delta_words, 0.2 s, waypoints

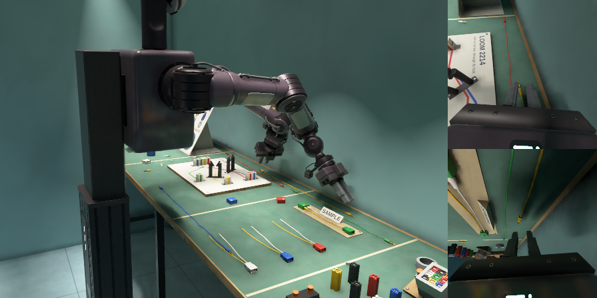R 416 472 1188, 49 71 -50, 72 0 69, 18. L 182 471 1618, -14 71 69, 98 0 20, 18. Base. Camera 526, 0 25 97, 100 -2 0

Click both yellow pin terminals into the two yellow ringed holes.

R left 1 down 3 tipaway 0 L down 4 near 1 tipaway 0 B500500500
